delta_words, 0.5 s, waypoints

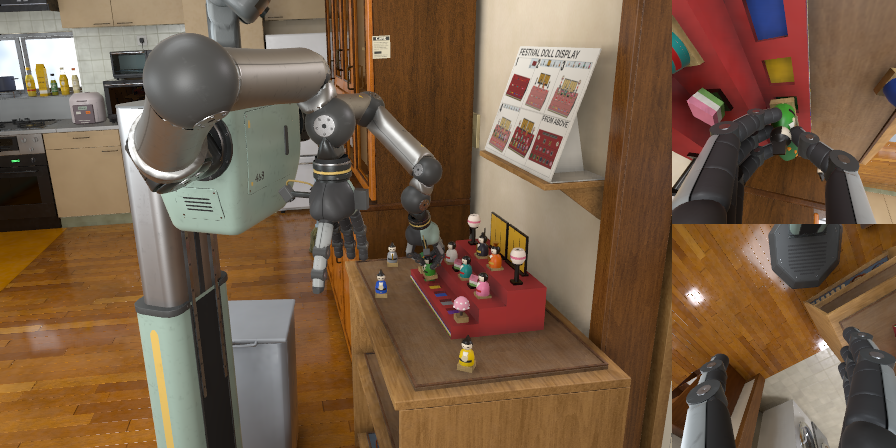R -14 358 901, 0 100 0, 36 0 93, 126, tips 0 -75 145, 23 74 147, 0 74 147, -23 74 147. L 237 620 1578, 20 89 40, -98 16 12, 16, tips 0 15 145, 23 -11 146, 0 -19 147, -23 -11 145. Base. Camera 727, -1 30 95, 100 4 0

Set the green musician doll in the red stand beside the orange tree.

R right 0 tipaway 0 L left 4 down 5 near 5 tipaway 0 close 15t500494498i500499500m500509497r500499500 B500500500
